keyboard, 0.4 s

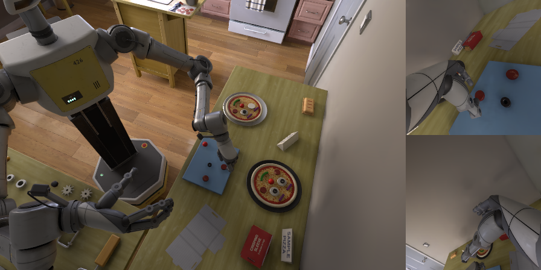R -121 486 172, 66 17 73, 74 -2 -67, 104, tips 9 -10 133, 25 112 135, 7 113 135, -11 113 131. L 105 933 440, 1 100 -2, -53 2 85, 21, tips 15 -24 123, 17 -77 124, 7 -47 80, -11 -44 71. Camera 1831, 0 84 54, 100 0 0

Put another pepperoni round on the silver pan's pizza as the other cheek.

L> f17 w1
